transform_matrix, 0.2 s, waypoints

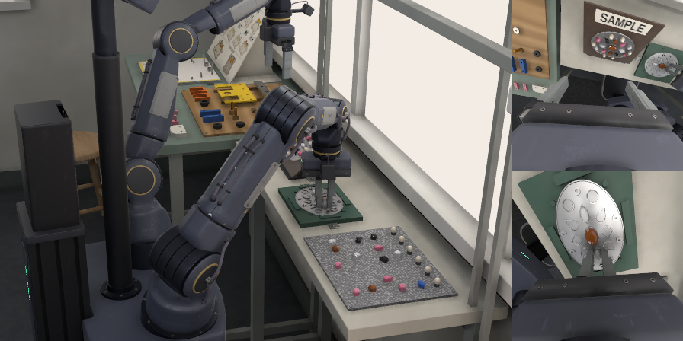R 477 23 24, 0 0 -100, 95 -32 0, 14. L 491 351 259, 0 0 -100, 0 -100 0, 110. Base. Camera -297 -1476 857, 34 85 -41, 93 -37 1
right matrix: 0.325 0.946 -0.002 0.477 0.946 -0.325 -0.001 0.023 -0.002 -0.001 -1.000 0.024; gripper: 0.014
left matrix: 1.000 0.000 -0.002 0.491 0.000 -1.000 -0.001 0.351 -0.002 0.001 -1.000 0.259; gripper: 0.110
base: 0.000 0.000 0.000

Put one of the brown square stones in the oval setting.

right matrix: 0.325 0.946 0.000 0.477 0.946 -0.325 0.000 0.023 0.000 0.000 -1.000 0.031; gripper: 0.025
left matrix: 1.000 0.000 -0.003 0.491 0.000 -1.000 0.000 0.351 -0.003 0.000 -1.000 0.259
